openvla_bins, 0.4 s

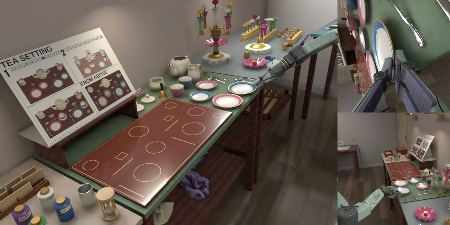R 438 -143 1443, -80 58 15, 57 67 47, 3. Base. Camera 643, -9 -87 -49

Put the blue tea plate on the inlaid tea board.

123 114 116 128 128 128 0 128 128 128
